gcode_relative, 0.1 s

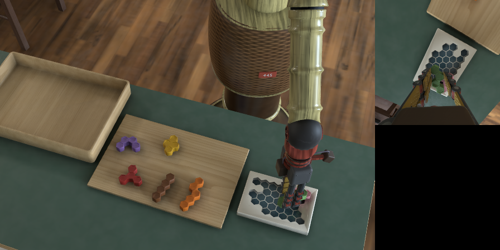R 712 -22 76, 2 0 -100, -99 -14 -2, 34. Camera 1428 -314 1350, -61 2 -80, 5 100 -1

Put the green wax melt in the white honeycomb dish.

G91 G1 X-0.1 Y0.3 Z-0.3 A0.0 B0.2 C-0.1 S26.4
